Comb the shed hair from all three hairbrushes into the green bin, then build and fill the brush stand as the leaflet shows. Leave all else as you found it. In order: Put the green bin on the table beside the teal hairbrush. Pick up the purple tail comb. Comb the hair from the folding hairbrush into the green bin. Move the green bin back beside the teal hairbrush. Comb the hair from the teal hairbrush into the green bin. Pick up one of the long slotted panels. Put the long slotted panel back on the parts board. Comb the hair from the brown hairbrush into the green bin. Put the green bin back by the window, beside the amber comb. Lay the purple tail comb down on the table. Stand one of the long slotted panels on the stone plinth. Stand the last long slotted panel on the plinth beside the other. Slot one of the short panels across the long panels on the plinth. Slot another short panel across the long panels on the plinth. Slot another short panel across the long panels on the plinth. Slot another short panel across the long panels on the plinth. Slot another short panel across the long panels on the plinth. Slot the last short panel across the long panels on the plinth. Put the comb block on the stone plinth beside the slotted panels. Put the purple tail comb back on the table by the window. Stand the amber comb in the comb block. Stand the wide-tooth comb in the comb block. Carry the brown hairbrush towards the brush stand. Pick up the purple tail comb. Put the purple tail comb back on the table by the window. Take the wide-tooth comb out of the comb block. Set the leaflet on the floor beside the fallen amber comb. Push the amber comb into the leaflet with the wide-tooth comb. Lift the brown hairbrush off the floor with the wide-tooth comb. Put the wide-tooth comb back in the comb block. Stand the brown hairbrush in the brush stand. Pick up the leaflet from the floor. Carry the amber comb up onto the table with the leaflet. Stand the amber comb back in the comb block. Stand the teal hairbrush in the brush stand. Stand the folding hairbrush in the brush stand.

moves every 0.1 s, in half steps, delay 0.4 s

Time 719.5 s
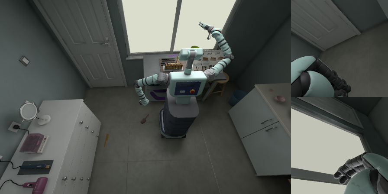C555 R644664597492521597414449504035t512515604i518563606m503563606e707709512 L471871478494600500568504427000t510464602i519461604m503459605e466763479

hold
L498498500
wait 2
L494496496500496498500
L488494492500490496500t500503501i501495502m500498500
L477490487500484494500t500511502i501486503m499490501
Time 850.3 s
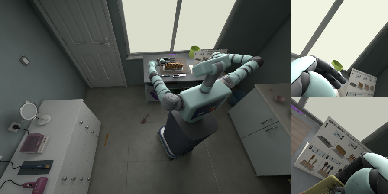C555 R662728511498600502533499594000t511534604i517544605m503546605e708664442 L555718521599513489489496401026t512480605i517442605m503441605e511690436

B505492458
B505491449
B506490442
B507489435
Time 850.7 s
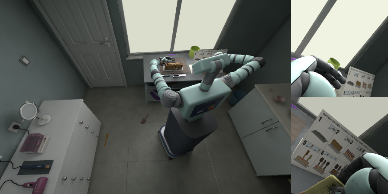C555 R670729511498600501538500592000t511534604i517544605m503546605e712664438 L564719527598513483484495401026t512480605i517442605m503441605e514690440

B508488430
B508487426
B508486423
B508485421
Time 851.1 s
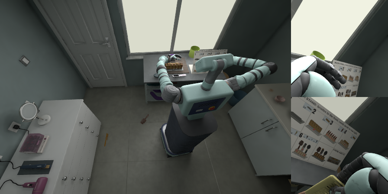C555 R694729499498600501552500585000t511534604i517544605m503546605e722663422 L592719532594513468468496405026t512480605i517442605m503441605e527690454

B508485420
B508486421
B508487422
B508487425
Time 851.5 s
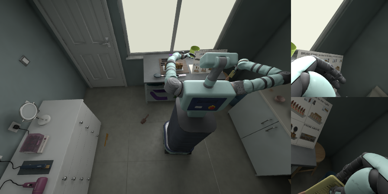C555 R724729478499600502571500571000t511534604i517544605m503546605e733663397 L632719533584513447447496415026t512480605i517442605m503441605e550690471

B507487430
B506488435
B506490442
B506491449
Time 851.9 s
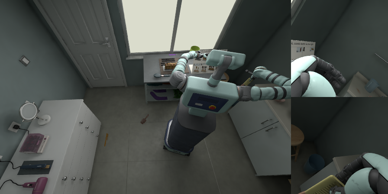C555 R749729449499600502586500552000t511534604i517544605m503546605e739663367 L673719524569513429428496430026t512480605i517442605m503441605e579690484

B505493458
Rt502510496i500493497 B504494466
B502496475
B501498485
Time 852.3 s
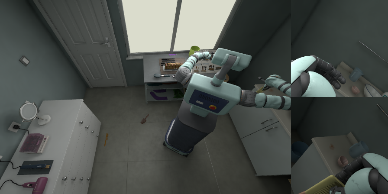C555 R764729421499600502594500535000t511534604i517544605m503546605e738663342 L703719510554513417416496445026t512480605i517442605m503441605e605690489

B501499493
B505503492
B511508481
B517512468
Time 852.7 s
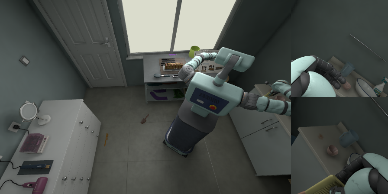C555 R769729407500600502597500526000t512534604i517545605m503546605e736663329 L717719501546513412412496453026t512480605i517442605m503441605e619690489

B524516456
B531520446
B535522437
B538524431
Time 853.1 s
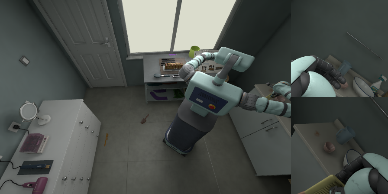C555 R769729403500600502598500521000t512534604i517544605m503546605e734664327 L722718499542513410410496457026t512480605i517442605m503441605e623690492

B541526427
B542526426
B541525427
B539524430
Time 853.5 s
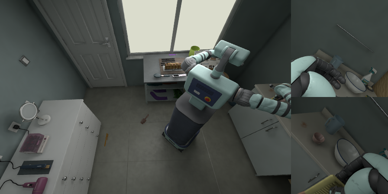C555 R771729395500600502600500507000t512534604i517544605m503546605e723664325 L738719497528513405404496471026t512480605i517442605m503441605e640690504

B535523436
B531520444
B526516454
B519513465
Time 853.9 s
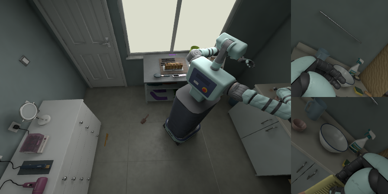C555 R770729380501600502598500481000t512534604i517544605m503546605e708664323 L764719487503513401400496496026t512480605i517442605m503441605e667690517

B511508478
B505503491
hold
hold
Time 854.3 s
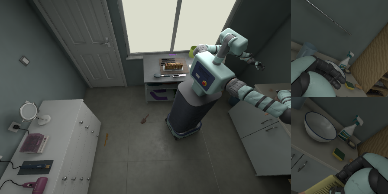C555 R768729371501600502594500466000t512534604i517545605m503546605e696663325 L779719478488513402401496512026t512480605i517442605m503441605e690690523

hold
hold
hold
hold
